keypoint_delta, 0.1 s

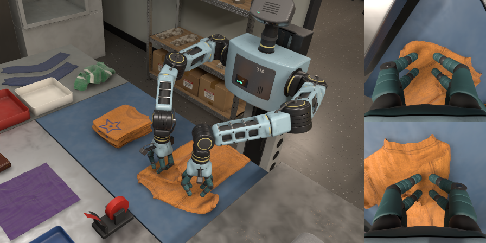R -22 942 957, -1 100 -3, -62 2 79, 13, tips 19 -14 131, 19 15 131, -19 15 131, -19 -14 131. L 109 905 819, -1 100 -7, -100 -1 5, 27, tips 19 22 131, 19 -22 131, -19 -21 131, -19 22 131. Base. Camera 994, 4 60 80, 100 -7 0

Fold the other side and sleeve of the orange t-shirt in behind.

R511504497509500506494499503t500500500i500500500m500500500r500500500 L516499495499501508507498495t500502500i500498500m500499500r500501500 B500500500
